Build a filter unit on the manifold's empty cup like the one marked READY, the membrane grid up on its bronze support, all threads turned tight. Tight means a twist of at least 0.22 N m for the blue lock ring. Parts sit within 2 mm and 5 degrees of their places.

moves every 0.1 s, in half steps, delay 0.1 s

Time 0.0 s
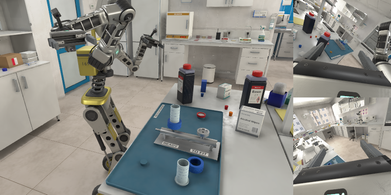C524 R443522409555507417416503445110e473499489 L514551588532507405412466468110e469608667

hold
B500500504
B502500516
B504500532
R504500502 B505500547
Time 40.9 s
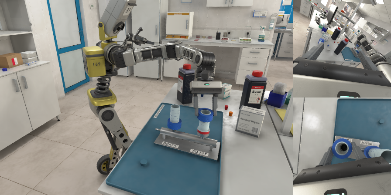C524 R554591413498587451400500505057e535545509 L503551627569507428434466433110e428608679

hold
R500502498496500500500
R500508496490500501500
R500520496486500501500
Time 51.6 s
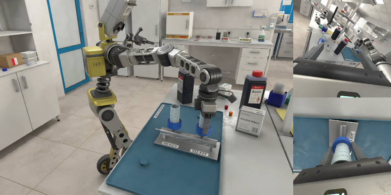C524 R554606414500600500480500402057e522546478 L503551627569507428434466433110e428608679

R502500500500612500500
R502500500500612500500
R502500500500612500500
R502500500500612500500
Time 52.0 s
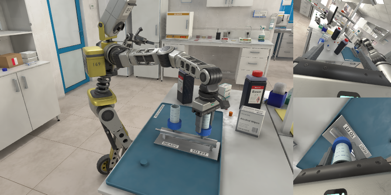C524 R554606414500600500414500448057e523548479 L503551627569507428434466433110e429608679

R502500500498610500500
R502500498498610500500
R502500498500612500500
R502500498500612500500
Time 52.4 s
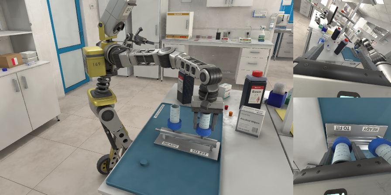C524 R554606414500600500404500527057e523549479 L503551627569507428434466433110e429608679

R502500500500612500500
R502500500500612500500
R502500500500612500500
R502500500500610500500
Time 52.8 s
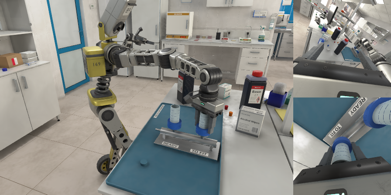C524 R554606414500600500455500589057e523550479 L503551627569507428434466433110e429608679

R502500500500610500500
R502500500500612500500
R502500500500612500500
R500500500500612500500
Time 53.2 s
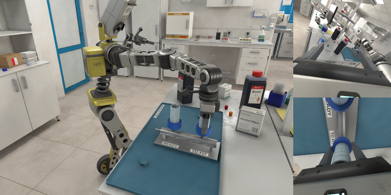C524 R554606414500600500534500594057e523551479 L503551627569507428434466433110e429608679

R502500500500604500511
R502498500500566500500
hold
R498500500
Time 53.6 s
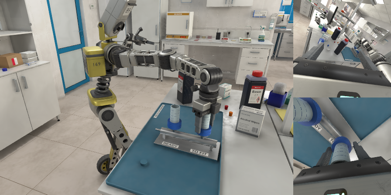C524 R554606414500600500581500558068e524551479 L503551627569507428434466433110e428608679

hold
hold
hold
R500500500500456500500
R500500500500410500500
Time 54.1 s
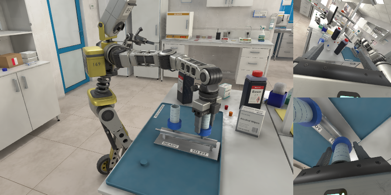C524 R554606414500600500581500559068e524551479 L503551627569507428434466433110e428608679

R500500500500390500500
R500500500500388500500
R500500500500388500500
R500500498500390500500
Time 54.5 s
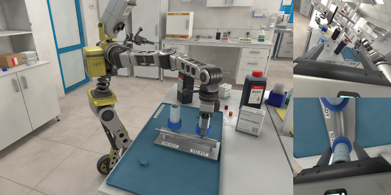C524 R554606414500600500521500598068e523550479 L503551627569507428434466433110e429608679

R500500498500390500500
R500500500500388500500
R500500502500388500500
R500500502500388500500
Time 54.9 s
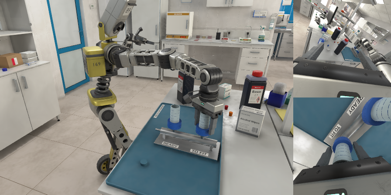C524 R554606414500600500443500582068e523550479 L503551627569507428434466433110e429608679

R500500500500390500500
R500500500498390500500
R500500500500388500500
R502500500500388500500
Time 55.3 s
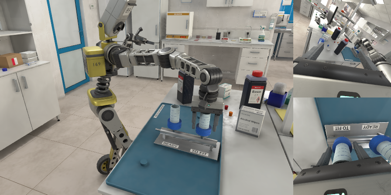C524 R554606414500600500401500515068e523549479 L503551627569507428434466433110e429608679

R500500498500390500500
R500500500500390500500
R500500500500388500500
R500500500500388500500
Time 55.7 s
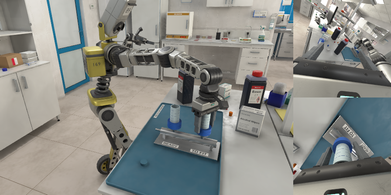C524 R554606414500600500422500438068e523548479 L503551627569507428434466433110e429608679

R500500500500388500500
R500500500500390500500
R500500500500390500500
R500500500500388500500
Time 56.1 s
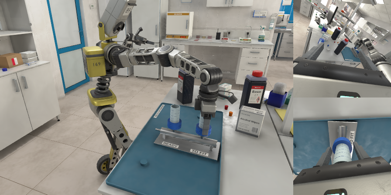C524 R554606414500600500493500400068e522547479 L503551627569507428434466433110e429608679

R500500500500388500500
R500500500500390500500
R500500500500390500500
R500500500500388500500
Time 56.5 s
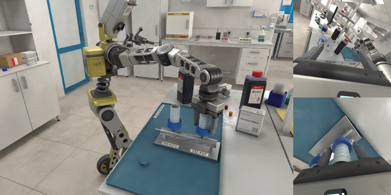C524 R554606414500600500568500427068e522545478 L503551627569507428434466433110e429608679

R498500500500388500500
R498500500500396500500e494488496
R500500502500434500500
hold
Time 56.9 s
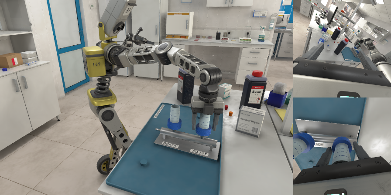C524 R554606414501600500600499498068e521543478 L503551627569507428434466433110e429608679

hold
R500500500500500500482
hold
hold
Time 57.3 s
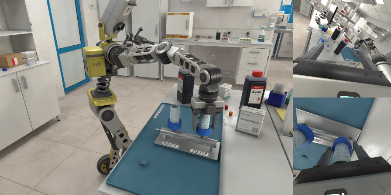C524 R554606414501600500600499509067e521543477 L503551627569507428434466433110e429608679

hold
R502500500500508500500
R502500500500546500500
R502500500500588500490
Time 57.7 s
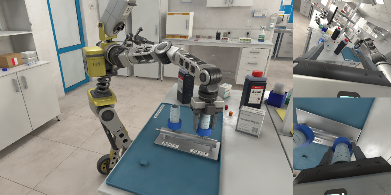C524 R554606414500600500600500507057e521543477 L503551627569507428434466433110e429608679

R502500500500608500500
R502500500500610500500
R502500500500612500500
R502500500500612500500
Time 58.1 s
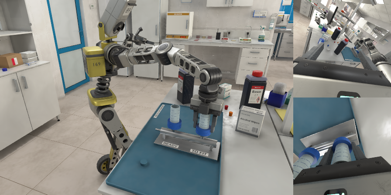C524 R554606414500600500580500440057e521544478 L503551627569507428434466433110e429608679

R502500500500612500500
R502500500500610500500
R502500500500610500500
R502500500500612500500
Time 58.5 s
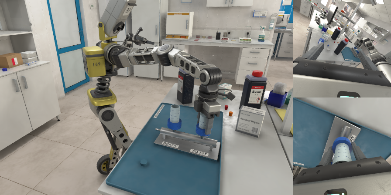C524 R554606414500600500511500401057e522546479 L503551627569507428434466433110e429608679

R502500500500612500500
R502500500500612500500
R502500500500612500500
R502500500500612498500
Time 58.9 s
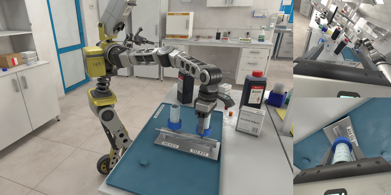C524 R554607414500600500434500425057e523547479 L503551627569507428434466433110e429608679

R502500500500610498500
R502500500500610500500
R502500500500612500500
R502500500500612498500
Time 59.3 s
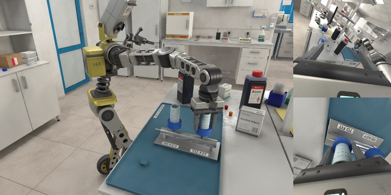C524 R554607414500600500400500496057e523549479 L503551627569507428434466433110e429608679

R502500500500612498500
R502500500500612500500
R502498500500612500500
R502498500498610500500
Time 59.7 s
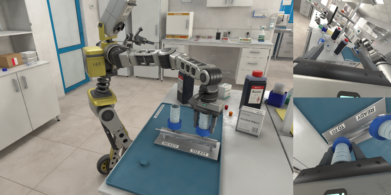C524 R554607414500600500430500571057e523550479 L503551627569507428434466433110e429608679

R502498500498610500500
R502498500500612498500
R502498500498612498500
R502498500498612500500
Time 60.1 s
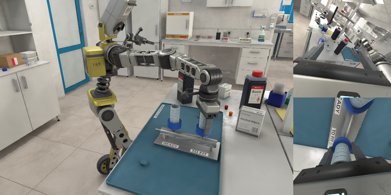C524 R554607414500600500504500600057e523551479 L503551627569507428434466433110e429608679

R502498500500612500500
R502498500500604500511
R502498500498566500500
hold
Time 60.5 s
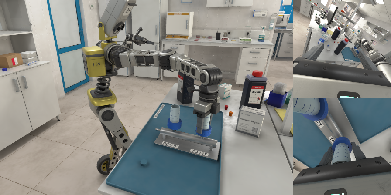C524 R554607414500600500575500567059e523551479 L503551627569507428434466433110e429608679

hold
hold
hold
hold
R500500500500454500500
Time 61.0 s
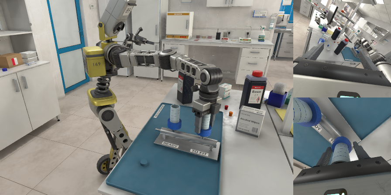C524 R554606414500600500581500558068e524551480 L503551627569507428434466433110e429608679

R500500498500410500500
R500500500500392500500
R500500500500390500500
R500500500500388500500
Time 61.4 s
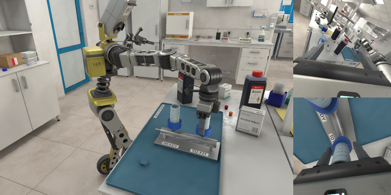C524 R554607414500600499541501591068e524551479 L503551627569507428434466433110e429608679

R500500500500388500500
R500500500500388500500
R500500500500388502500
R500500500500390502500
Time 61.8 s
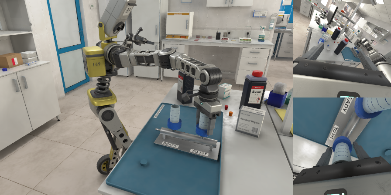C524 R554607414501600500461501592068e524550479 L503551627569507428434466433110e429608679

R500500500500390500500
R500500500500388500500
R500500500500388500500
R500500500500388500500
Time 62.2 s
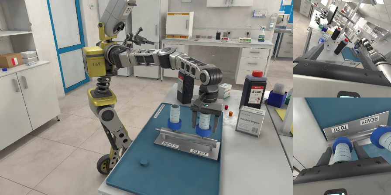C524 R554607414500600500406500534068e523549479 L503551627569507428434466433110e429608679

R500500500500390500500
R500500502500390500500
R500500500500388500500
R500500500500388500500
